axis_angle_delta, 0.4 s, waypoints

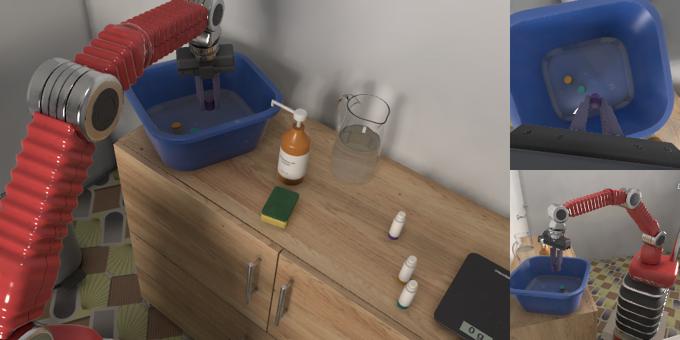R 647 -363 141, 12 -7 -99, 0 -100 7, 24. Camera -372 -304 931, 70 -13 -71, -12 -99 6

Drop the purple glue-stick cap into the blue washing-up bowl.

position: 2.0 -0.2 -6.5; rotation: -0.18 -0.97 0.18 0.4; gripper: 0.0
